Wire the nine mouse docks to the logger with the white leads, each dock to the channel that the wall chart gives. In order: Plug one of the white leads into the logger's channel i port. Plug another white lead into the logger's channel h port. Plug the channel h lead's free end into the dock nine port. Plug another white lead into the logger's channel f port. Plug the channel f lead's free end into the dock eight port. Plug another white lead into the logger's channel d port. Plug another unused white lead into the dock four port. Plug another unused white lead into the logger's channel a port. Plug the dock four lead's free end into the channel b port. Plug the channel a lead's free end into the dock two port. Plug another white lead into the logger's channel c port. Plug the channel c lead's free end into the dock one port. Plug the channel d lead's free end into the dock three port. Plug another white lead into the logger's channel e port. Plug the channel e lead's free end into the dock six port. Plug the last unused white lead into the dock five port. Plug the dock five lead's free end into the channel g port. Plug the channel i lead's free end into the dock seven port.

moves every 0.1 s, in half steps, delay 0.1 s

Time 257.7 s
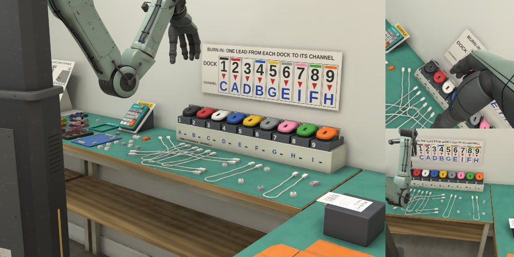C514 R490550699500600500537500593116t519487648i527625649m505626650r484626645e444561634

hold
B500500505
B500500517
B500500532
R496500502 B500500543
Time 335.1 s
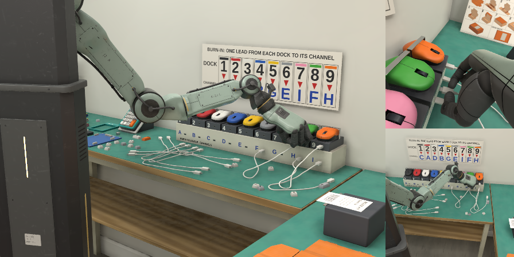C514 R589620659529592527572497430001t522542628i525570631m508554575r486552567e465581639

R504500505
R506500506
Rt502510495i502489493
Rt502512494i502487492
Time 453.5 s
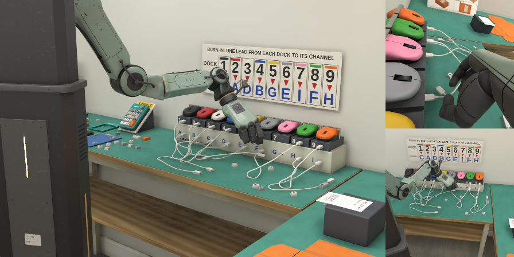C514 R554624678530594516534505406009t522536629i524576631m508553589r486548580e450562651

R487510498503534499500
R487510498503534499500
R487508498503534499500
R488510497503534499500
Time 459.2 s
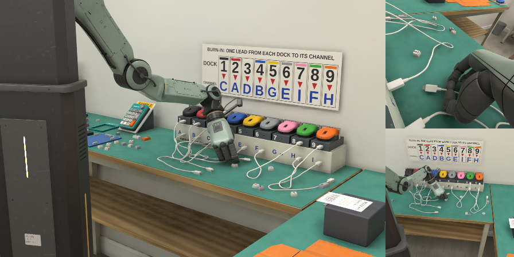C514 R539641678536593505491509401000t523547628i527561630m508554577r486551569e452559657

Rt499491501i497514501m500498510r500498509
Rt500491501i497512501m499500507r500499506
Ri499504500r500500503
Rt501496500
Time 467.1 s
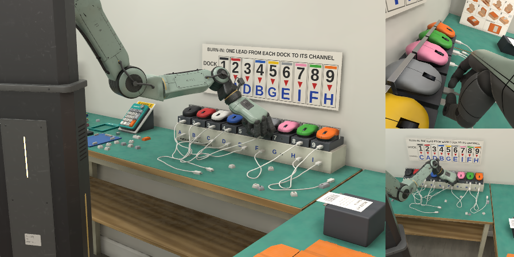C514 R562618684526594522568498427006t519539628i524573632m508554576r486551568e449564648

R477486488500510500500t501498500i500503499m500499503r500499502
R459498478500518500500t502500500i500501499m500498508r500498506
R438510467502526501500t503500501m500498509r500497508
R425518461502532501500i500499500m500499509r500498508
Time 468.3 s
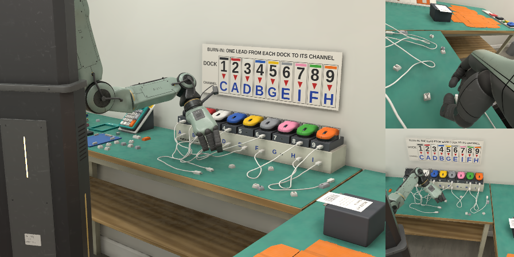C514 R518627660536593505508503400006t522538629i524575631m508552589r486548579e422574635

R420520458500534500500
R425520461502532501500
R438518467502528501500
R453514477501522503500
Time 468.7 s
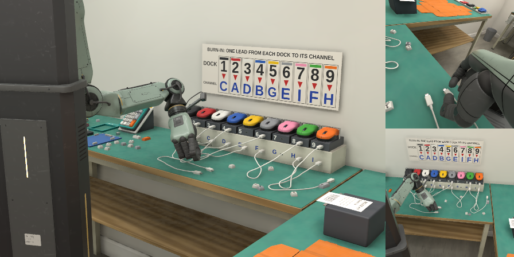C514 R502631651537593498485504401006t522538629i524575631m508552589r486548579e415575630

R474508488499512502500
R492502495
hold
hold
R507510500502508501500
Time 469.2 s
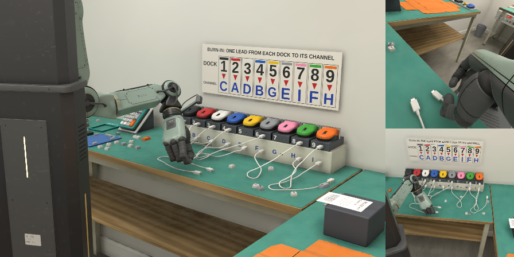C514 R499632649536593496480503402006t522538629i524575631m508552589r486548579e413576629

R516520498502518501500
R522528500500524500500
R523532501500524500500
R516534498500516500500
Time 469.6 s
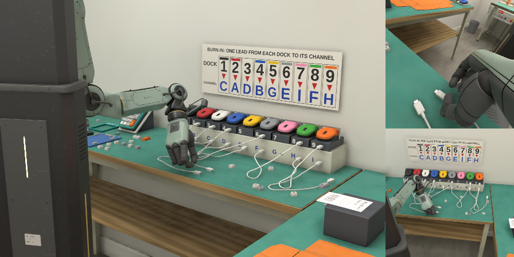C514 R502637649535593491466504406006t522538629i524575631m508552589r486548579e421574634

R507530497500508500500
R500518500
hold
hold
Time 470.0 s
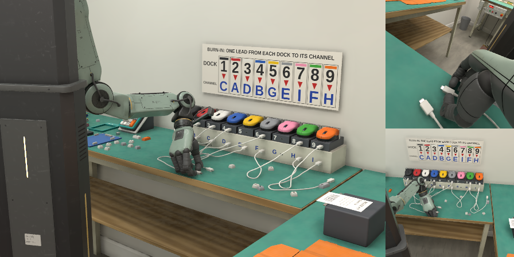C514 R504642648535593489461504408006t522538629i524574631m508552589r486548579e424574636

hold
Rt500501500i500498500
Rt500504500i500495500
R502500501
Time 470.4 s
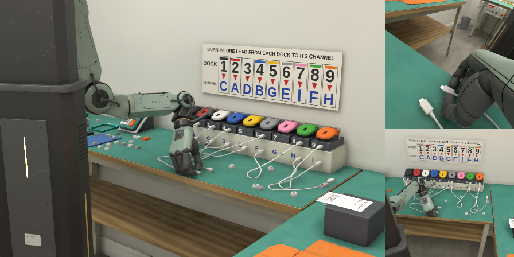C514 R503642649534593489461504408004t522539629i524573631m508552589r486548579e424574635

Rt500504500i500495500
Rt501502498i501497498
R500500500t501510494i502490494m500500497r500500497
Rt503517490i504483490m500500496r500500496
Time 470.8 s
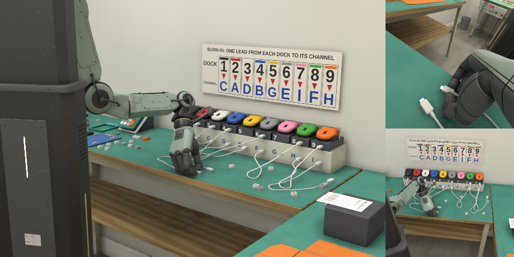C514 R504642649534593489461504408001t522542628i524570630m508552589r486548579e424574636

Rt502514493i503486492
Rt501511496i502489495m500500496r500500497
Rt501508497i502491496m500500496r500500497
Rm500500496r500500497
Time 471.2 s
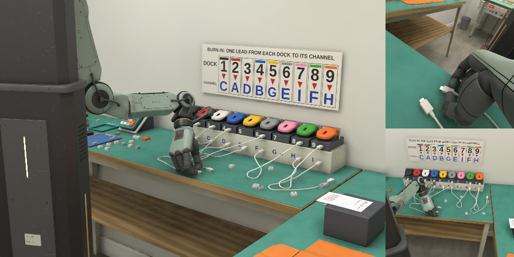C514 R504642649534593489461504408000t522542628i525570631m508553583r487549574e424574636

Rm500500496r500501497
R500498500i501491495m500500496r500501497
R500490500
R502482501m500500497r500501497
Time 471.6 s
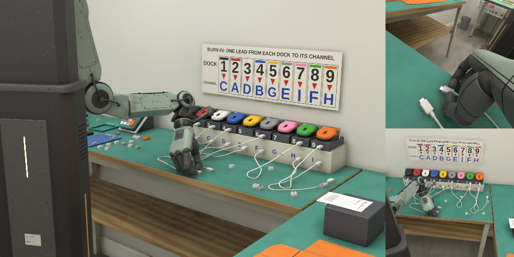C514 R504641649534593489461504408000t522542628i524570631m508553579r486549571e423574635

R509474508499492502500
R517472518499484502500m500501498r500501498
R528476527498476499500
R536480536498470499500m500501499r500501499
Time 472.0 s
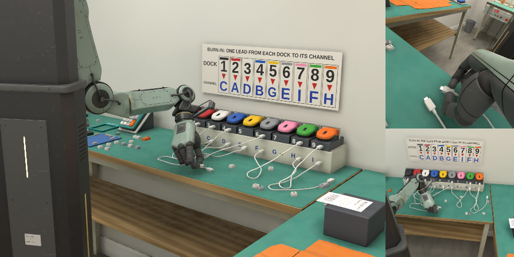C514 R507635652535593492472503404001t522542628i524570631m508553576r486551568e424574636

R539482539497466501500
R538484541497466501500
R539484539498466499500t502510495i502489494
R539484539500466500500t502508496i502491495
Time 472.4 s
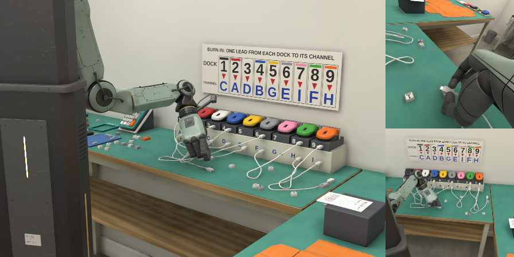C514 R516632662535594500497501400001t522542628i524570631m508554576r486551568e426573639

R539484539500466500500t502510495i502489494
R539484539498466499500t502513494i503487493
R539484539498466499500t502515493i503485491
R539482539499466497500t502517492i503484490
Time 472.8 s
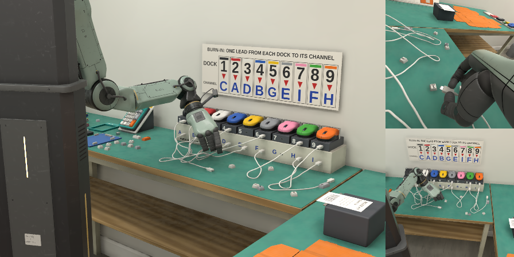C514 R525628671534594508523500403001t522542628i525570631m508554576r486551568e428572641

R539482539499466497500t503518490i503482488
R539484539499466497500t503519489i503481487
R542484539498466499500t503520489i501479487
R540484538500466500500i503479487
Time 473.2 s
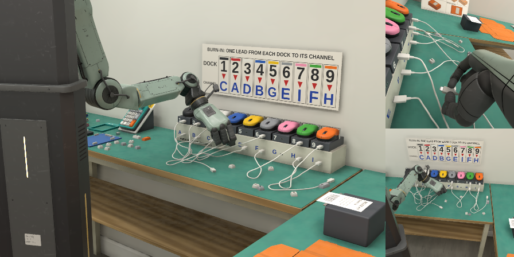C514 R534625680532594515547498412000t521542628i525570631m508554576r486551568e431571643

R539484539501466498500
R538484537499468497500
R530486531499474497500
R521488523501482498500
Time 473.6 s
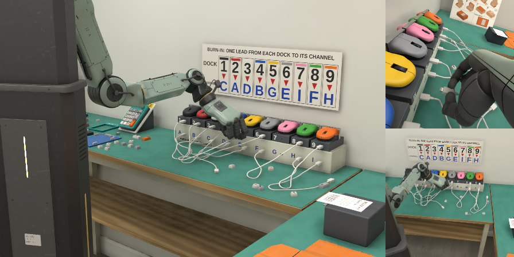C514 R541621688528594521567497425000t520543628i525570631m508554576r486551568e434570644

R512494510501490498500
Rt506517492i503483489m500500499r500501499
Rt505512495i502486492m500501498r500501498
Rt505509496i502489493r500501499
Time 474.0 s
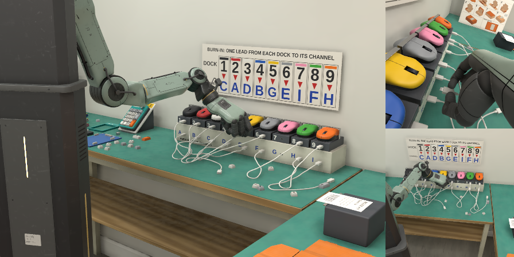C514 R543621690528593523570497428001t522542629i524570631m508554575r486552567e434570644

Ri502490494
Rm500500501r500500501
hold
hold
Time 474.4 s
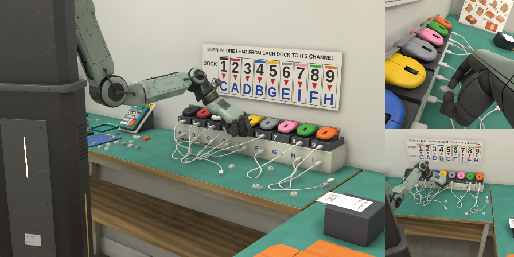C514 R543621690528593523570497428002t524542629i524569631m508555575r486552567e434570644

hold
hold
hold
hold
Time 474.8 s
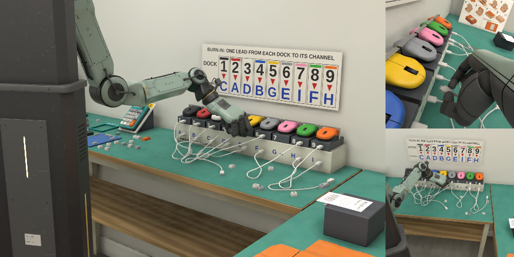C514 R543621690528593523570497428002t524542629i524569631m508555575r486552567e434570644

hold
hold
hold
hold
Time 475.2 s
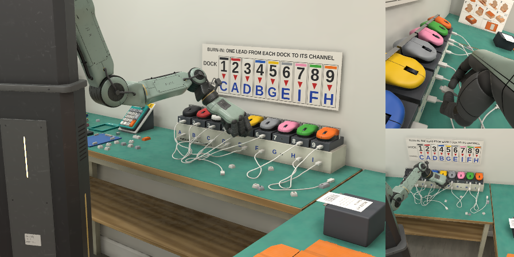C514 R543621690528593523570497428001t524542629i524569631m508555575r486552567e434570644

hold
Rt500510496
R504500505502496501500
R511498517502490504500
R515496521502486504500
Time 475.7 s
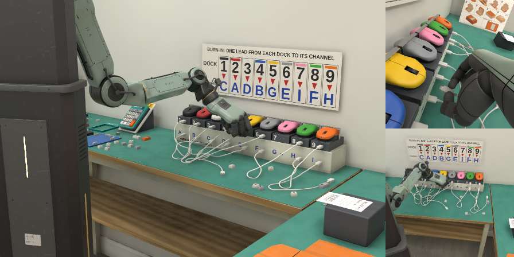C514 R544621691527593524571498430001t523542629i524569631m508555575r486552567e435570644

R514498519
R511498512
R508498510
R505500508
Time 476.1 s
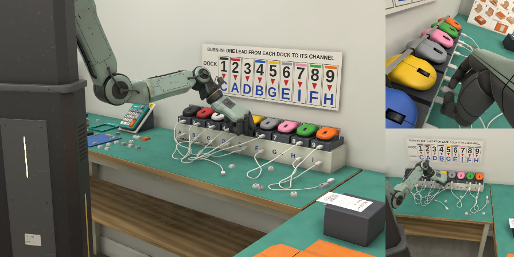C514 R546620694524594526575499434002t523542629i524569631m508555575r486552567e438568646

R505500508
R505500508t501512495i502488493
Rt502514493i503486491
Rt503516492i503484490
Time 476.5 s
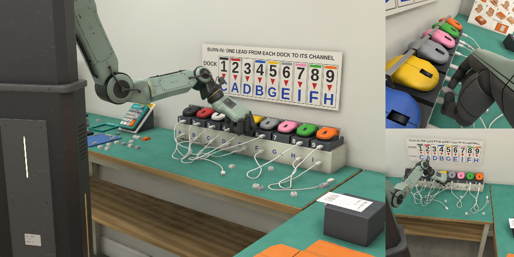C514 R547620695524594526575499433001t522542629i524570631m508555575r486552567e438568647

Rt504518491i504482489
Rt503519489i502480487
Rt504519489i499479486
hold
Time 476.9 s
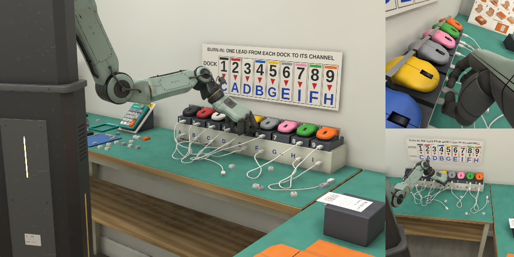C514 R547620695524593526575499433000t521543629i526570631m508555575r486552567e439568647

R500500504502502501500i503479486
R500500507503514502500
R502500508505520503500
R505500510505514503500
